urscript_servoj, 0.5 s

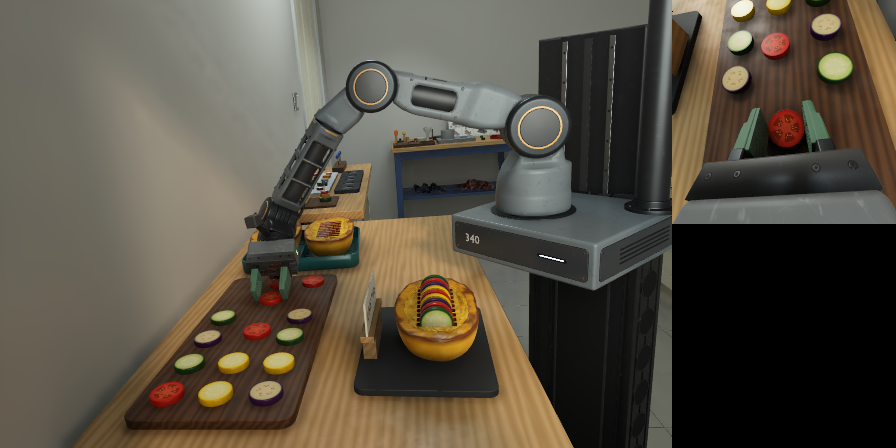R joints 43 65 79 65 66 40, 540 -236 887, 52 65 -55, 78 -62 0, 44. Torso joints 578. Base. Camera 902 586 1253, -52 -81 -27, -82 56 -10
servoj([0.7535, 1.1330, 1.3824, 1.1386, 1.1524, 0.6972])
rq_move(136)
set_torso([0.578])
set_base([0.000, 0.000, 0.0000])

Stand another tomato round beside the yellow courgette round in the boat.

servoj([0.7343, 0.8735, 1.4601, 0.6953, 0.9755, 1.0594])
rq_move(144)
